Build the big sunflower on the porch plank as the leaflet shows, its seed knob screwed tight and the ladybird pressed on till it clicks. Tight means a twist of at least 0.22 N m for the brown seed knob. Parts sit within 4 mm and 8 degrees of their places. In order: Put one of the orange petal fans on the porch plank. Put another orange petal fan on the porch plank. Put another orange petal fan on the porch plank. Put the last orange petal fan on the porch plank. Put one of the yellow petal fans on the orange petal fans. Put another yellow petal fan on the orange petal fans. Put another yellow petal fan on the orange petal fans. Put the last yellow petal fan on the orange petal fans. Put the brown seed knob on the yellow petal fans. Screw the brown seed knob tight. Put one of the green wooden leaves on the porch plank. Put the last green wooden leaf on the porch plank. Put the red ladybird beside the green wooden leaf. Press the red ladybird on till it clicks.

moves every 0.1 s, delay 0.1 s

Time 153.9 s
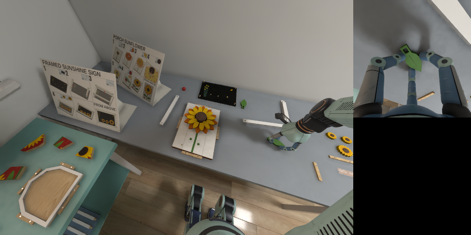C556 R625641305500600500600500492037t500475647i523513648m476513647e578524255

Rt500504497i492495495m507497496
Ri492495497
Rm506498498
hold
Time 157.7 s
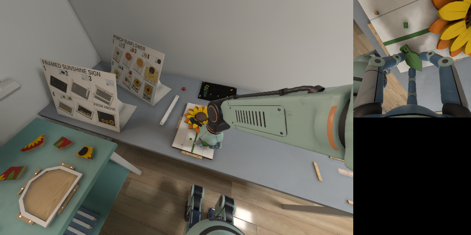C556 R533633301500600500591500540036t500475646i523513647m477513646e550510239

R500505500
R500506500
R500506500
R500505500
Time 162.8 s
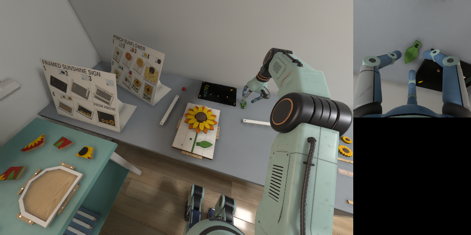C556 R605633369500600500410500543054t500465647i530517646m470518646e575560288

hold
hold
R500504501500499500500
R500508502
R500513502500499499500
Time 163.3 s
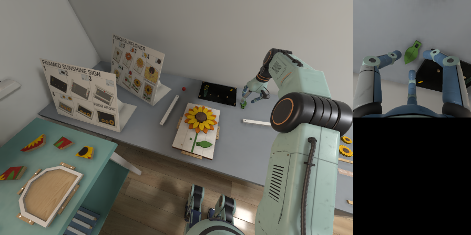C556 R605634369500600500410500543054t500465647i530517646m470518646e575560288

R500515502
R500515501
R500513501
R500509500
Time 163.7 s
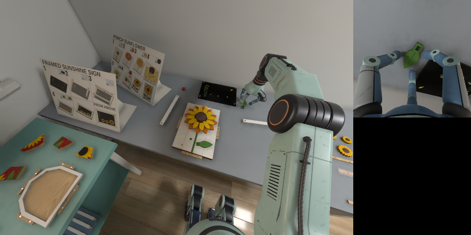C556 R605640370501600500409500542054t500465647i530517646m470518646e575562289

R500505500
hold
R500502500t500506500i496498500m504497500
Rt500512500i491495500m510494500
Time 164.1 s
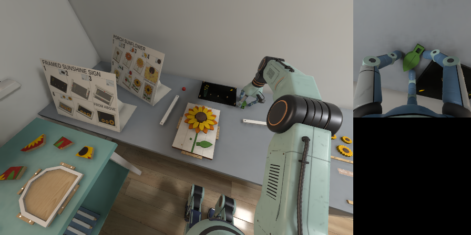C556 R605642370500600500409500542053t500465647i530517646m470518646e575563290

Rt500512500
Rt500511500i491495500m510494500
Rt500501499i498499500m501499499
Rt500504497i496497498m505497497
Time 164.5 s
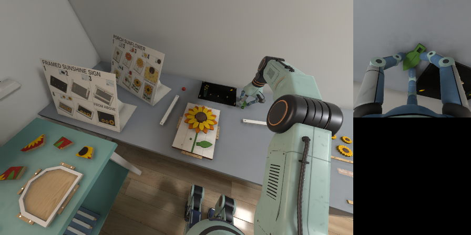C556 R605642370501600500409501542037t500475648i524514647m477514648e575563290

Rt500506497i494496497m506496496
Ri495497498
Rt500506498m504496498
hold
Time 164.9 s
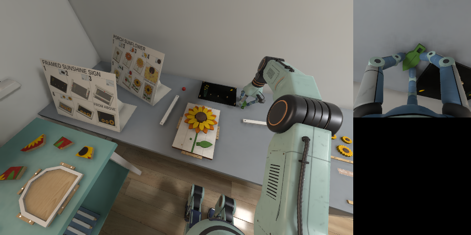C556 R605642370501600500409501542036t500474646i523514646m478513646e575563290

hold
R500496500
R499488500
R498473499501499500500
R495462497502497500500
R487461491507494498500i496496498m503495499
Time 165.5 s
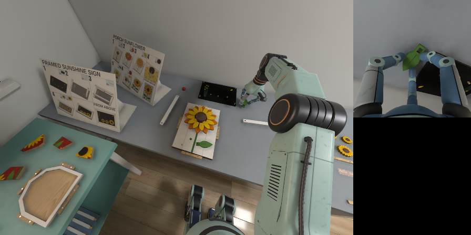C556 R604636370501600501409500541036t500474646i523514646m478513646e575560288

R478465485511491497500
R470472480515488495500
R466482478517486494500
R460489473518483492500
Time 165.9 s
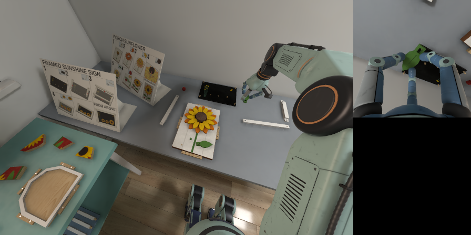C556 R596622365504599517404499529036t500474646i522514646m478513646e568537275

R455493469517481491500
R451496466514480491500
R450498466510479492500
R449499468505479493500i497495498
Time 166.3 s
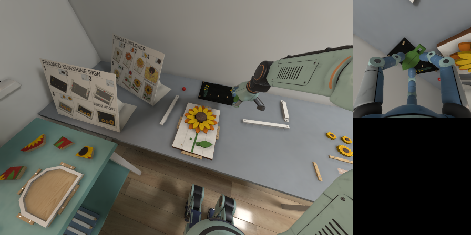C556 R577617354508590543400508502036t500474646i522514646m478513646e558517253

R448500468501479493500
R449502469498479494500
R448503468495478494500
R449503469492479495500
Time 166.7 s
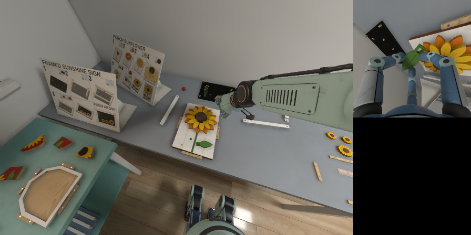C556 R554617340503587548406519471036t500474646i523513645m478513646e553511239

R449504470489479495500
R448505471485478494500
R449506471482478494500
R450509472480479494500
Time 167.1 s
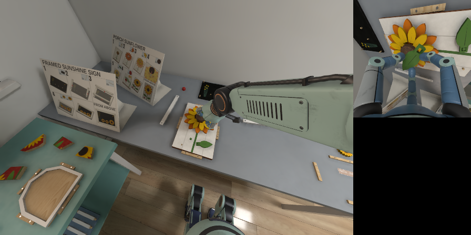C556 R532619326498594535422521441036t500474646i523513645m478513646e551509235

R452513474479479495500i498495499
R461520479481483497500
R473525486486489499500
R486524492492494500500
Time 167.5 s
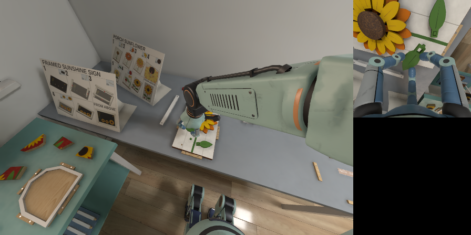C556 R513624315499600508444506417036t500474646i523513646m478513646e545512244

R495517498
R499509499
hold
hold
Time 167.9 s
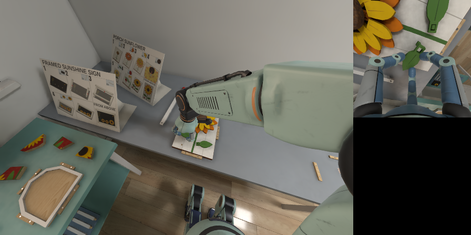C556 R509632312499600501449500414036t500474646i523513646m478513646e542515251

hold
hold
R502500501499499501500
R503501501
R503501500499499501500m502495499
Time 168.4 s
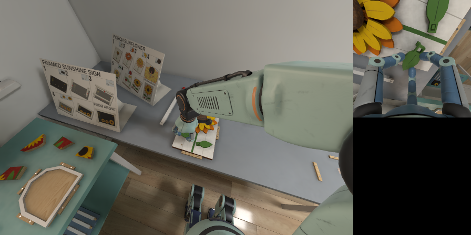C556 R509632312498600500449500414036t500474646i523513646m478513646e542515251

R502502500500499501500
R501503500500499501500
R501505500
R500506500
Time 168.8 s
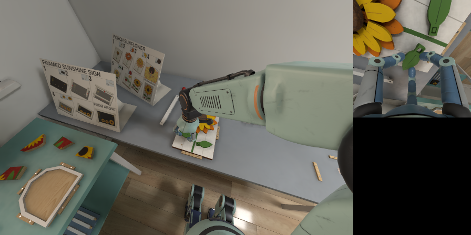C556 R510633312497600500451498413036t500474646i523513646m478512646e542516251

R500506500
R500506500
R500505500
R500504500
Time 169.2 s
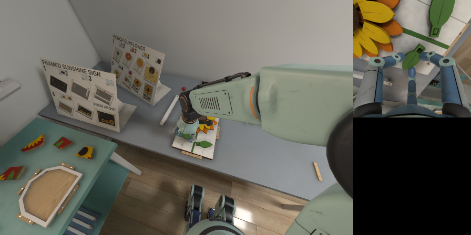C556 R510635312497600500451498413036t500474646i523513646m478512646e542516252

hold
R500503500
hold
hold
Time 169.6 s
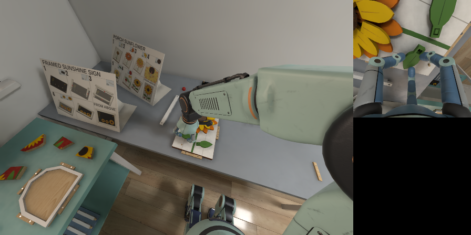C556 R510636312497600500451498413035t500475646i523513646m478511646e542517253

hold
R499502499
Ri497495499m503497499
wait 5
R499502498
hold
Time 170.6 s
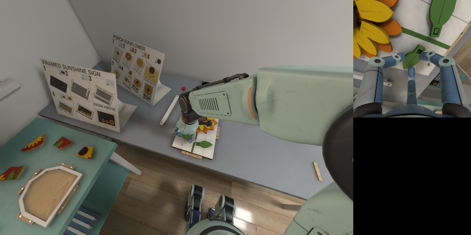C556 R510636312497600500451498413035t500475646i523513646m478511646e542516253

hold
hold
Rm504499498
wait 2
R500500499
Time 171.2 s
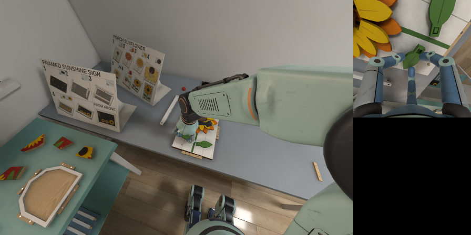C556 R510636312497600500451498413035t500474646i523512646m479511645e542516253

R500498499
R500495500t500506498i496495498m502497499
R500493500
R500494500
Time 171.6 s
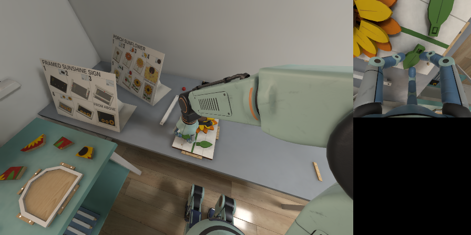C556 R510635312497600500451498413035t500475646i523512646m479512645e542516252

R500495500
hold
hold
hold
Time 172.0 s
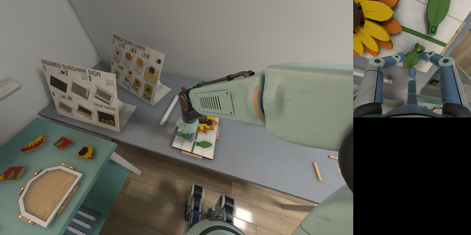C556 R510633312497600500451498413035t500475646i523512646m479512645e542515251

R501500501499502505500
R503500502499504509500
R504500502499504510500
R503501502499503509500m501497500
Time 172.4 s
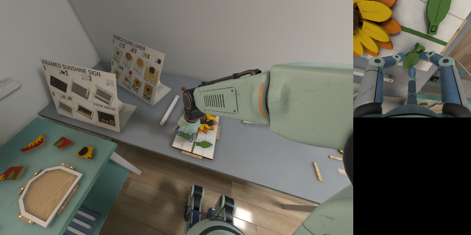C556 R510633312490600499448494415035t500475646i523512646m479512645e544515251

R502502501499502506500
R501503500
R500504500
R500504500
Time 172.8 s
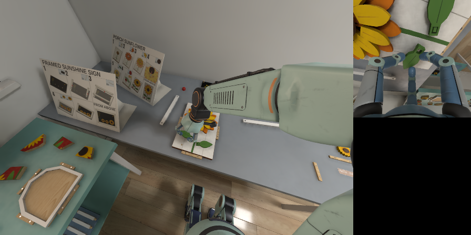C556 R511633312481598498447488416035t500475646i523512646m479512646e545515251

R500503500
R500503500
hold
R500501500
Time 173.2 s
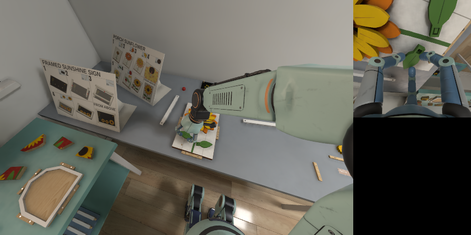C556 R511635313481598498447488416035t500475646i523512646m479512646e545516252

hold
hold
R499501499
hold
R500500499
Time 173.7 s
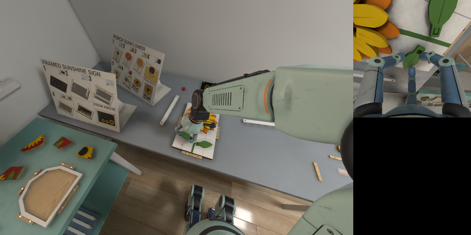C556 R510635312481598498447488416034t500474646i523512646m479512646e545516252

hold
hold
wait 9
R501498499
R501496499
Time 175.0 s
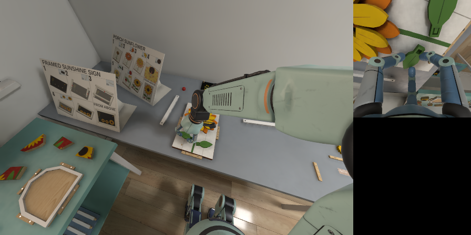C556 R510635312481598498447488416035t500474646i523512646m479512646e545516252

R501494500
R500493500
R500494500i499499500m501497499
R500495500i500499500
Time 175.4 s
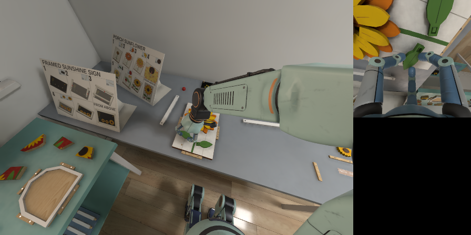C556 R511633312481598498447488416033t500475646i521511645m478512646e545515250

Ri500499500
Rt500504499
hold
hold
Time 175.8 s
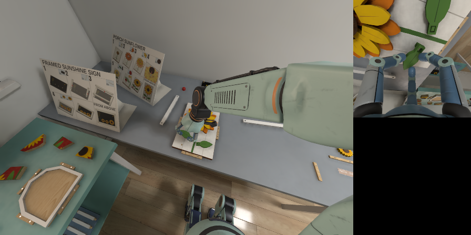C556 R511632312481598498447488416033t500476646i521512645m478512646e545515250

R499500502493498501500
R499501504486497501500
R500502505485497501500
R500502504487497501500m502497498
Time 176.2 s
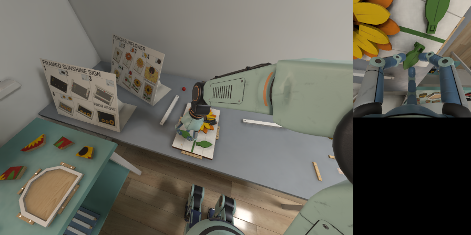C556 R510632313481597488449479417033t500476646i521512646m478512646e544517255

R500502502492498500500m502497499
R500504501
R500505499
R500505499
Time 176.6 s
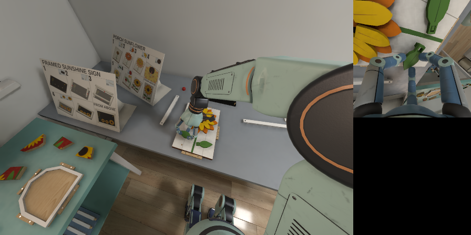C556 R511633313481595475451469419033t500476646i521512646m478512646e543522261

R500504500
R500504501
R500503500
R500503500i497498499m505499498
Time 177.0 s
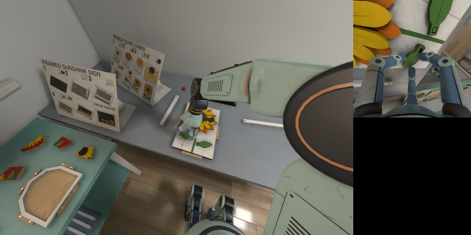C556 R511635313481595475451469419031t500478645i521512646m479511646e543522262

Rt500502500i496497499
Rt500503500m504499499
Ri495496498m503499499
Rt500503499i495495498
